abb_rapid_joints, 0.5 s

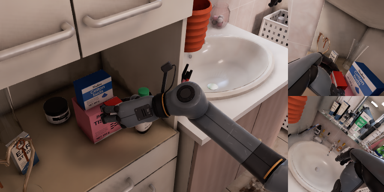R joints 100 43 -56 100 -107 101 -106, 475 54 338, 0 0 -100, 100 0 0, 96, tips 17 -13 122, 29 106 124, 6 107 125, -18 107 121. L joints -1 61 1 94 4 -50 137, 612 629 165, 87 2 -50, 2 -100 0, 40, tips 16 -18 124, 26 -75 125, 6 -75 124, -13 -42 57. Torso joints 613. Camera 112 918 681, 60 -47 -64, -62 -78 -1
T_ROB_R: MoveAbsJ [99.8,42.8,-56.0,99.6,-107.1,100.7,-106.1], vmax, fine, tool0;
T_ROB_R: g_MoveTo 96.0;
T_ROB_R: Set_thumb [16.8,-12.7,121.9];
T_ROB_R: Set_index [29.1,105.9,123.5];
T_ROB_R: Set_middle [5.6,107.0,124.6];
T_ROB_R: Set_ring [-18.0,106.8,121.1];
T_ROB_L: MoveAbsJ [-0.8,61.1,1.0,93.7,3.8,-50.1,137.1], vmax, fine, tool0;
T_ROB_L: g_MoveTo 40.4;
T_ROB_L: Set_thumb [16.2,-18.2,123.6];
T_ROB_L: Set_index [26.1,-74.9,124.8];
T_ROB_L: Set_middle [5.6,-75.3,124.1];
T_ROB_L: Set_ring [-13.5,-41.9,56.7];
Set_torso [613.2];

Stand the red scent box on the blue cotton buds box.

T_ROB_R: MoveAbsJ [99.9,42.7,-56.0,99.6,-107.1,100.8,-106.0], vmax, fine, tool0;
T_ROB_L: MoveAbsJ [6.6,66.7,0.5,93.2,12.4,-55.9,132.5], vmax, fine, tool0;
T_ROB_L: g_MoveTo 25.9;
T_ROB_L: Set_thumb [17.0,-27.9,122.2];
T_ROB_L: Set_index [26.1,-69.4,124.1];
T_ROB_L: Set_middle [5.6,-70.7,123.1];
T_ROB_L: Set_ring [-13.3,-41.5,56.9];
